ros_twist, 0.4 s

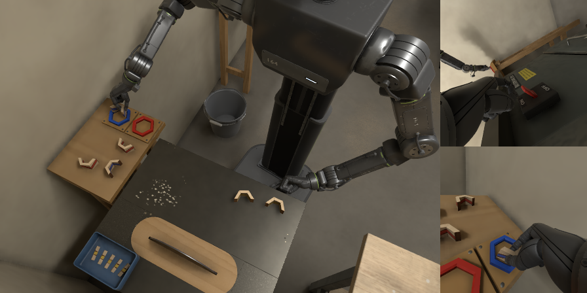R 357 -535 954, 25 17 -95, 57 -82 1, 0, tips 12 31 105, 13 48 105, 6 37 55, -9 35 50, -19 34 45. L 271 120 820, 96 -14 -26, 14 99 0, 0, tips 28 -65 79, 24 -92 102, 4 -33 53, -8 -31 49, -19 -31 46. Base. Camera 691 181 1878, -39 -30 -87, -58 81 -2

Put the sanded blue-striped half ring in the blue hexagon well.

right_twist: {linear: {x: -0.005, y: -0.005, z: -0.014}, angular: {x: 0.00, y: 0.00, z: 0.00}}
right_gripper: {position: 0.000}
right_thumb: {thumb_x: 0.000, thumb_y: 0.000, thumb_z: 0.000}
right_index: {index_x: 0.000, index_y: 0.000, index_z: 0.000}
right_middle: {middle_x: 0.000, middle_y: 0.000, middle_z: 0.000}
right_ring: {ring_x: 0.000, ring_y: 0.000, ring_z: 0.000}
right_little: {little_x: 0.000, little_y: 0.000, little_z: 0.000}
left_twist: {linear: {x: 0.000, y: 0.000, z: 0.000}, angular: {x: 0.00, y: 0.00, z: 0.00}}
left_gripper: {position: 0.000}
left_thumb: {thumb_x: 0.000, thumb_y: 0.000, thumb_z: 0.000}
left_index: {index_x: 0.000, index_y: 0.000, index_z: 0.000}
left_middle: {middle_x: 0.000, middle_y: 0.000, middle_z: 0.000}
left_ring: {ring_x: 0.000, ring_y: 0.000, ring_z: 0.000}
left_little: {little_x: 0.000, little_y: 0.000, little_z: 0.000}
cmd_vel: {linear: {x: 0.000, y: 0.000}, angular: {z: 0.000}}
